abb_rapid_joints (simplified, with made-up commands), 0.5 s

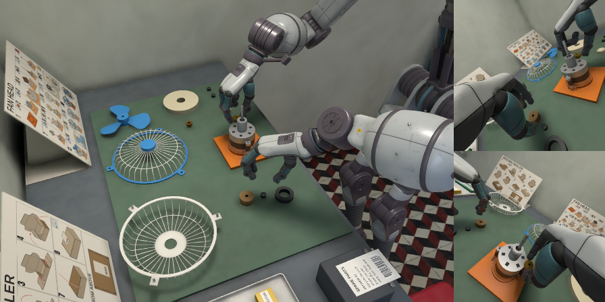R joints 17 35 -21 127 22 -77 31, 550 -170 110, 5 9 -99, 99 14 6, 13, tips 21 34 153, 23 81 154, 9 54 88. L joints 76 54 -98 121 18 -42 64, 581 83 103, 17 -12 -98, -82 53 -21, 44, tips 21 -26 153, 34 -90 154, 9 -90 154. Torso joints 550. Base. Camera 943 701 844, -28 -68 -68, -92 40 -2
T_ROB_R: MoveAbsJ [17.2,34.9,-21.2,127.1,21.7,-76.7,31.2], v10, fine, tool0;
T_ROB_R: g_MoveTo 12.8;
T_ROB_R: Set_thumb [20.5,34.3,153.0];
T_ROB_R: Set_index [23.1,80.9,154.2];
T_ROB_R: Set_middle [9.1,54.0,87.6];
T_ROB_L: MoveAbsJ [76.5,54.3,-97.7,121.2,17.6,-41.8,64.1], v10, fine, tool0;
T_ROB_L: g_MoveTo 43.8;
T_ROB_L: Set_thumb [21.2,-25.9,153.4];
T_ROB_L: Set_index [34.0,-90.0,154.3];
T_ROB_L: Set_middle [8.8,-90.2,154.2];
Set_torso [549.9];
Set_base [0.0,0.0,0.0];

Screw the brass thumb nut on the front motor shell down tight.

T_ROB_R: MoveAbsJ [20.3,44.1,-23.4,123.1,44.1,-63.3,8.7], v80, fine, tool0;
T_ROB_R: g_MoveTo 6.4;
T_ROB_R: Set_thumb [21.1,40.3,153.0];
T_ROB_R: Set_index [23.3,79.1,154.2];
T_ROB_R: Set_middle [8.1,54.0,92.6];
T_ROB_L: MoveAbsJ [76.5,54.3,-97.7,121.3,17.6,-41.9,64.2], v10, fine, tool0;
T_ROB_L: g_MoveTo 43.7;
T_ROB_L: Set_thumb [21.1,-25.9,153.4];
T_ROB_L: Set_middle [8.8,-90.1,154.2];
Set_base [0.0,0.1,0.0];
